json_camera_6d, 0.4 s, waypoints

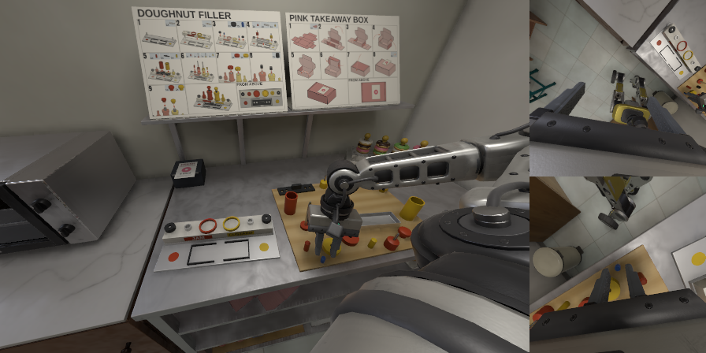R 157 191 455, -3 91 41, -99 -9 12, 27. L -335 1 27, 0 81 59, 79 -36 49, 110. Base. Head -38 36. Camera 485, 0 -81 -59
{"right": {"position": [0.157, 0.191, 0.455], "rotation": [-0.142, 0.404, -0.904, -0.989, -0.086, 0.117], "gripper": 0.027}, "left": {"position": [-0.335, 0.001, 0.027], "rotation": [-0.609, -0.466, 0.642, 0.793, -0.359, 0.492], "gripper": 0.110}, "base": [0.000, 0.000, 0.000], "head": [-0.655, 0.629]}

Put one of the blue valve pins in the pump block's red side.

{"right": {"position": [0.158, 0.215, 0.472], "rotation": [-0.141, 0.404, -0.904, -0.990, -0.083, 0.117], "gripper": 0.027}, "left": {"position": [-0.335, 0.001, 0.027], "rotation": [-0.609, -0.466, 0.642, 0.793, -0.359, 0.493], "gripper": 0.110}, "base": [0.000, 0.000, 0.000], "head": [-0.654, 0.628]}
